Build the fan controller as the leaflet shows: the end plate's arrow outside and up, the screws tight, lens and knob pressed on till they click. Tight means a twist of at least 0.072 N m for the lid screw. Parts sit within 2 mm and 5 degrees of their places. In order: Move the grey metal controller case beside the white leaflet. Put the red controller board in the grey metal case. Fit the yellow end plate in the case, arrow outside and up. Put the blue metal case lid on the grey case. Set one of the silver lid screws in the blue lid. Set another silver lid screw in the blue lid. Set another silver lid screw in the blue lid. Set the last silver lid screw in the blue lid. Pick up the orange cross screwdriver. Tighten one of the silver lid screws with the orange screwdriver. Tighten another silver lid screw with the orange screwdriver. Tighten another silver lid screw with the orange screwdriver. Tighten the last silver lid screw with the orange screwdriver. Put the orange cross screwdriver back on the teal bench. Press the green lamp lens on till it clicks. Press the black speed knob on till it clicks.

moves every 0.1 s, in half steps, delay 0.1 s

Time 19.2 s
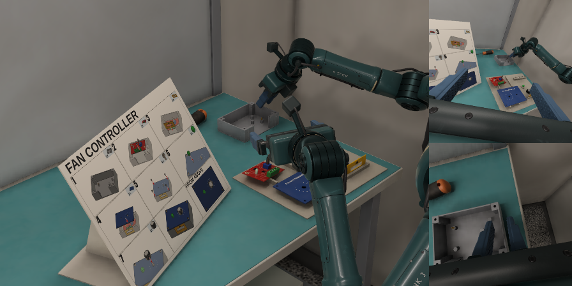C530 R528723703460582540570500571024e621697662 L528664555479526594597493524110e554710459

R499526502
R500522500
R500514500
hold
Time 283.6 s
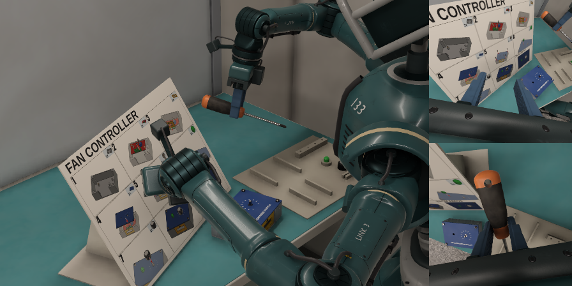C530 R506692627481598493532512594026e569654681 L474676531480557579597500525050e531659430

R477516564497554495500
R474518564497554495500
R473520563495554496500
R471520562495554496500
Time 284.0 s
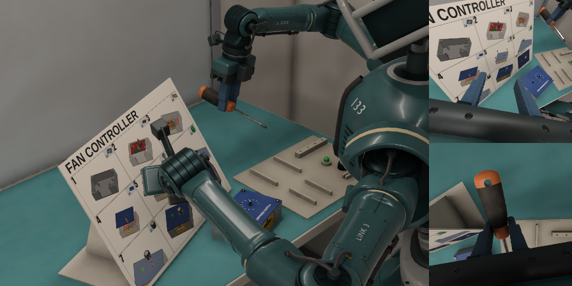C530 R501695642483599498568513572026e572656682 L474676531480557580597500525050e531659430

R471520562497554495500
R470522560497554495500
R467524561497554495500
R465526559497554495500
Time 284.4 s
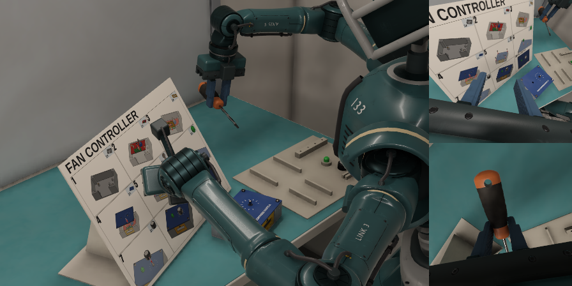C530 R495700656487599500592512537026e571658682 L474676531480557580597500525050e531659430

R465528559497554495500e477500490 Le500502500
R464528558497554495500
R462528557497554495500
R462532554497554495500
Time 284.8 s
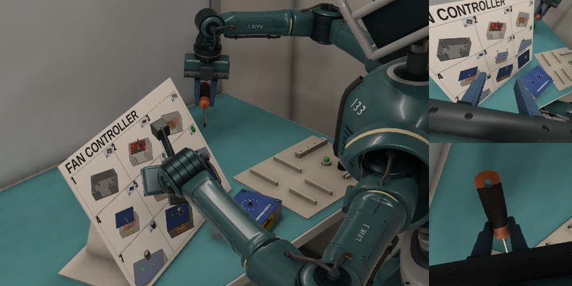C530 R487706670492600501600508495026e565659680 L474676531480557579597500525050e531659430

R460534553498554493500
R459538552498554493500
R461542548498550493500
R474552533498534496500
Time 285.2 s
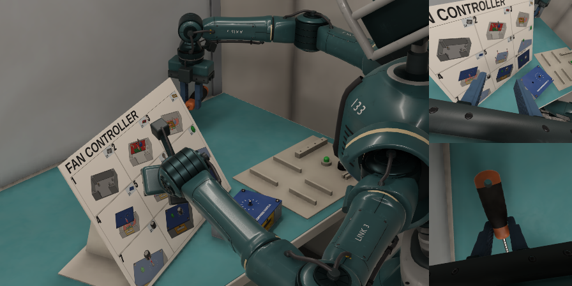C530 R479714682498600501589502454026e554661673 L474676531480557579597500525050e531659430

R486560514498518499500
R493556505
R497542500
R500522500
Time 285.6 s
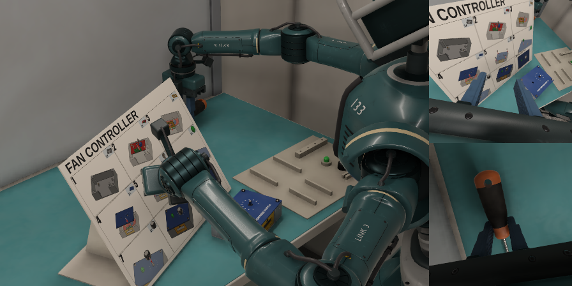C530 R475726687500600499579500439026e547666667 L474676531480557579597500525050e531659430

R501506498
hold
hold
hold
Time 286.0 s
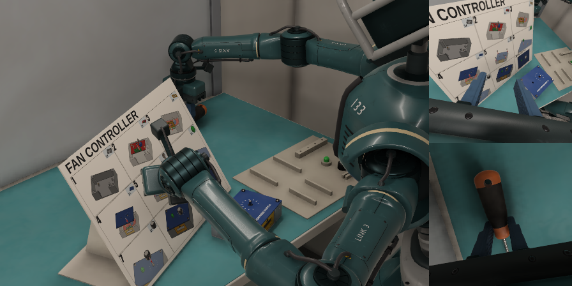C530 R475729687500600500580500440026e547668667 L474676531480557580597500525050e531659430

hold
R500506500
R498514499
R500516497
R501512498
R500508500
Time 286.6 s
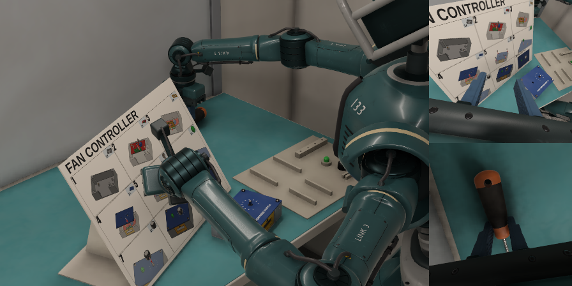C530 R475731687500600500580500440026e547669667 L474676531480557580597500525050e531659430

hold
R500500500
hold
hold
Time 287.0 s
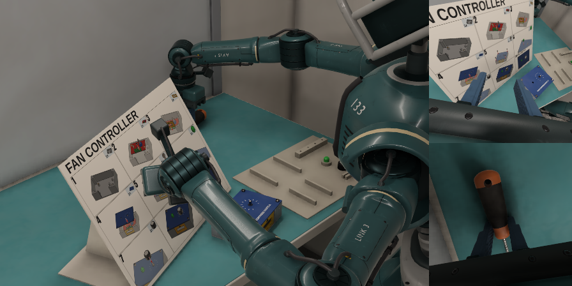C530 R475733687500600500580500440026e546669667 L474676531480557580597500525050e531659430

hold
R500498500500500500514
R500498500500500500510
R500500500
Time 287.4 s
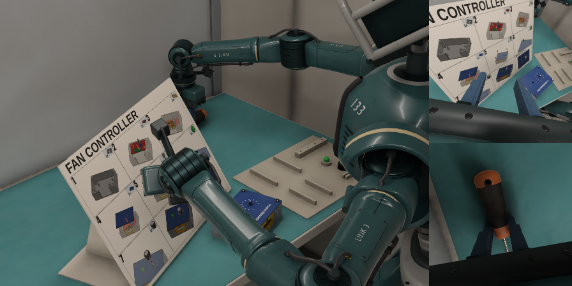C530 R475732687500600500580500440031e546669667 L474676531480557580597500525050e531659430

hold
hold
hold
R500482500
R500462500
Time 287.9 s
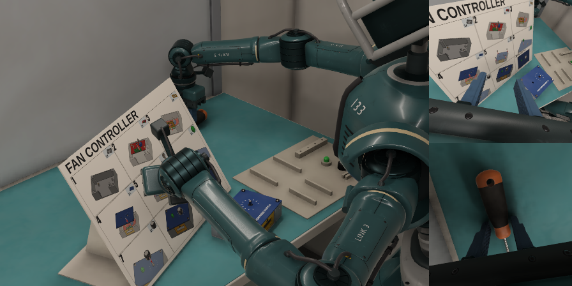C530 R475732687500600500580500440036e546669667 L474676531480557580597500525050e531659430

R501446498
R505440494
R514438488
R520440485
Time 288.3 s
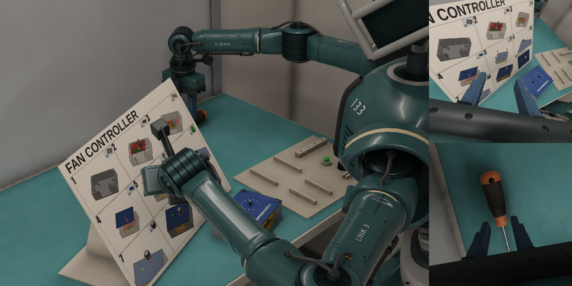C530 R476722686500600500580500440036e548665669 L474676531480557580597500525050e531659430

R518450484
R514464486501500498500
R506482492
hold
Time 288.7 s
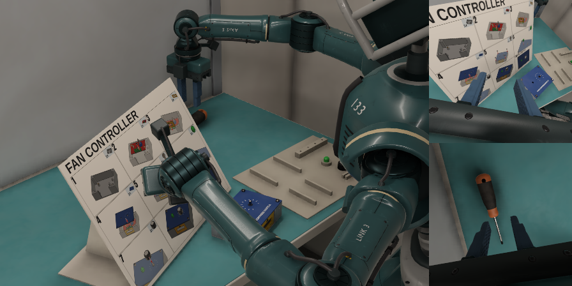C530 R479711683500600500580500440036e553660673 L474676531480557580597500525050e531659430

R500500500
hold
B499500499
B494504492
B486512479
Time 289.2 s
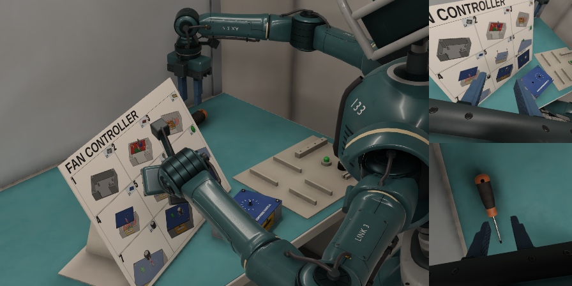C530 R480710683500600500580500439036e553660673 L474676531480557580597500524050e531659430

B477520464
B470527453
B465531446
B464532444
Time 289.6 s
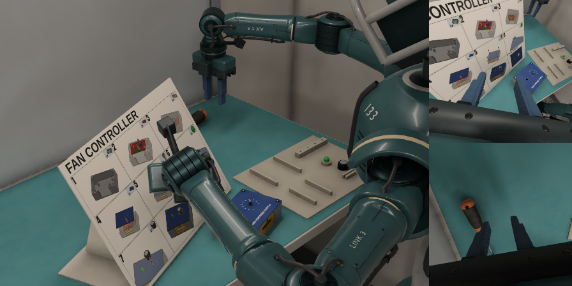C530 R500710683500600500573500432036e572660666 L479676533488557581599500515050e526659427

B466530446
B471526453
B477520464
B485512478
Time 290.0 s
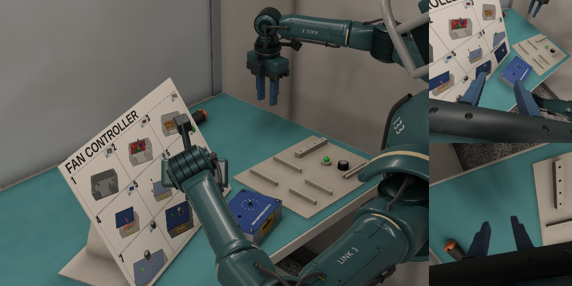C530 R534710679500600500561500421036e602660651 L488676534501557582600500498050e517659423

B495504492
hold
hold
hold
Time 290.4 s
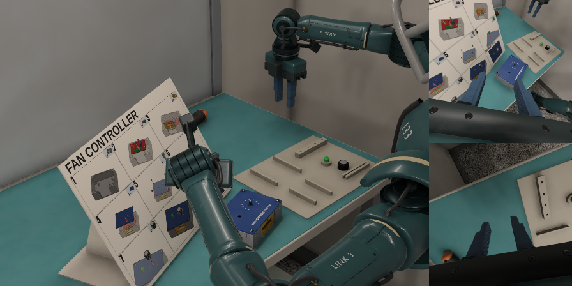C530 R541710678500600500558500418036e608660646 L490676535505557582600500494050e514659422

hold
hold
R501500498500498500486
R507500491504488501500
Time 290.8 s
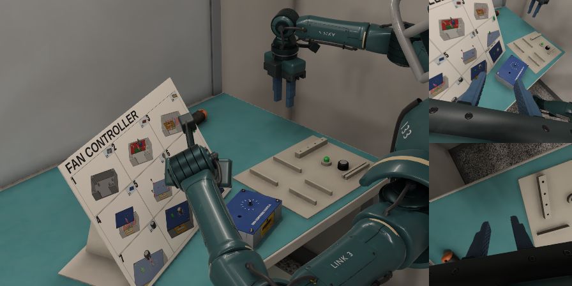C530 R541710678500600500558500418036e608660646 L490676535505557582600500494050e514659422

R514502483512474502500
R520504475519460502500
R524504470522452502500
R525504469522450502500
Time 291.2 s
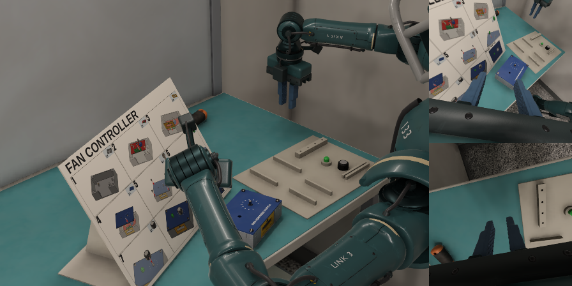C530 R544711674499600509572507431022e616660648 L490676535505557582600500494050e514659422

R525504469520450503500
R525504469519448502500
R526504467520448501500
R525504466522450502500
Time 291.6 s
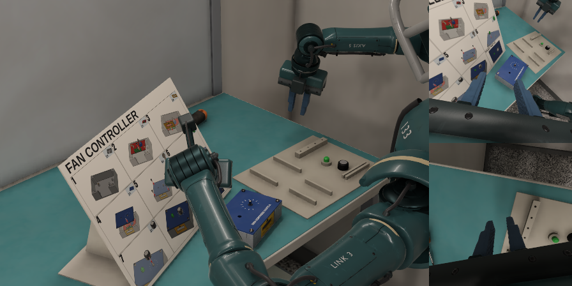C530 R549711667491597523593517466022e628660650 L490676535505557582600500494050e514659422

R523504467520450503500
R525504466519448502500
R525504466520448501500
R525504466522448502500
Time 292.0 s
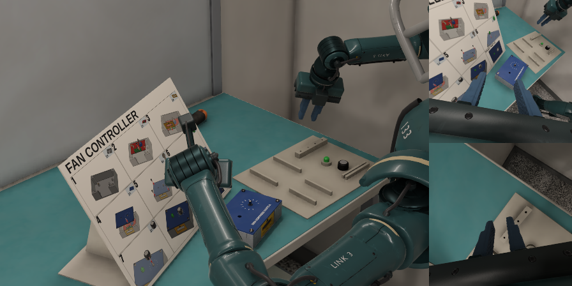C530 R555712659478592532598520508022e640661650 L490676535505557582600500494050e514659422

R526506464520450503500
R526506462519450502500
R526504462519448502500
R526504462519448502500
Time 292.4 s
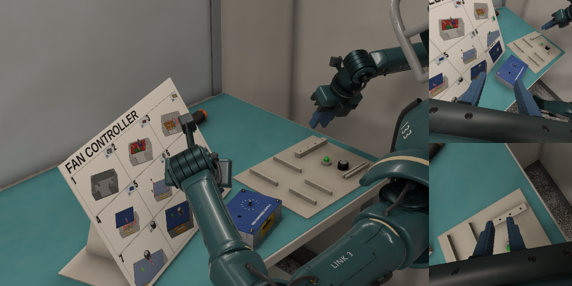C530 R560713651463586536586517548022e653662647 L490676535505557582600500494050e514659422

R527506460519448502500
R525506459519450502500
R525506459517450504500
R521510463516454502500
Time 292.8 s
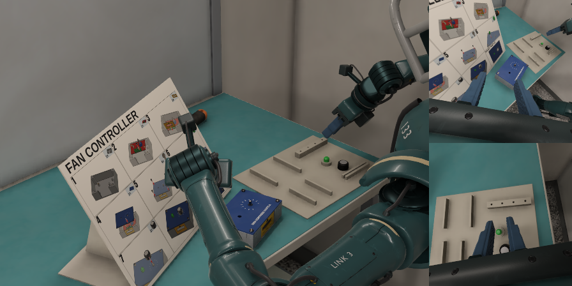C530 R566714642449580531560508580022e666661642 L490676535505557582600500494050e514659422

R514516470513464503500
R500528484506480502500
R488534498
R490524503500498500500
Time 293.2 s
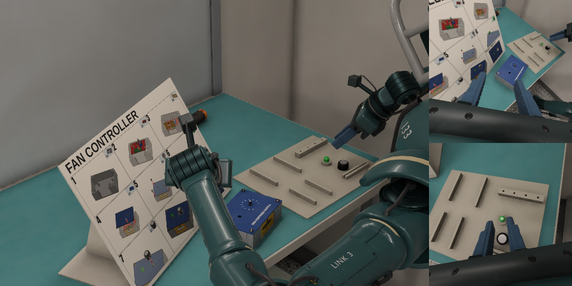C530 R569718636440576523536500593022e672660639 L490676535505557582600500494050e514659422

hold
R500500500
hold
hold
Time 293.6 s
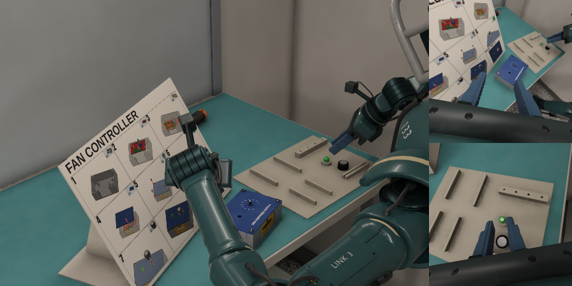C530 R567721636440576523535500594022e671661640 L490676535505557582600500494050e514659422

hold
R499500502
hold
R497498500
hold
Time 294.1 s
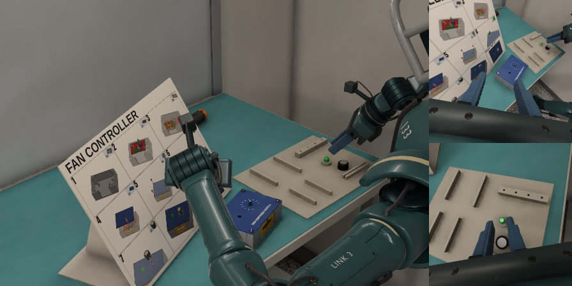C530 R567721636440577523535500594022e671661640 L490676535505557582600500494050e514659422

R500500500
hold
R498504503
R488512506
R481520508
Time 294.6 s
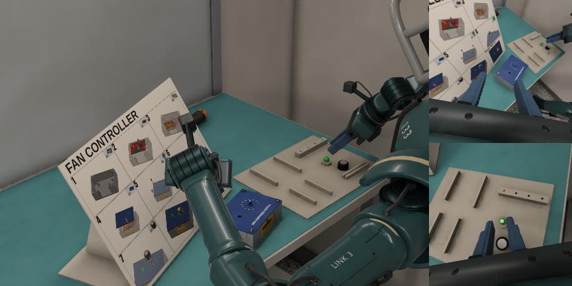C530 R566722637440576523535500594022e670661640 L490676535505557582600500494050e514659422

R480526509
R485526509
R495522503
R500514500
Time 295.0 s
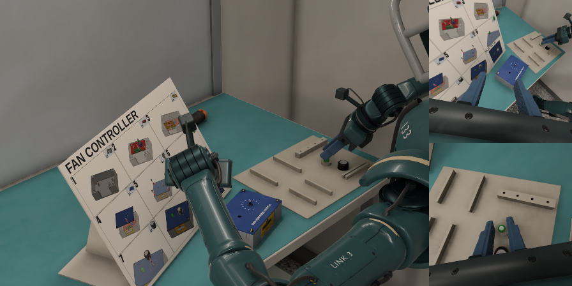C530 R563727639440577523535500594022e665663643 L490676535505557582600500494050e514659422

hold
hold
hold
R500500500500500500478
hold
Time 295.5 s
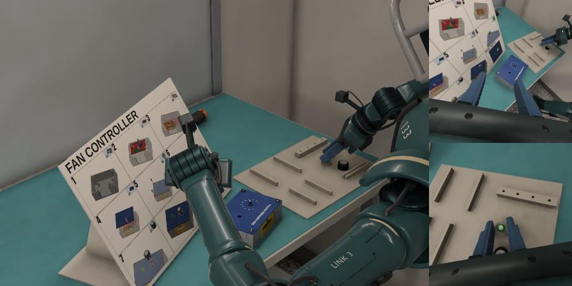C530 R563728638440577523535500594022e665664643 L490676535505557582600500494050e514659422

hold
hold
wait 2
R500480500
R500460500
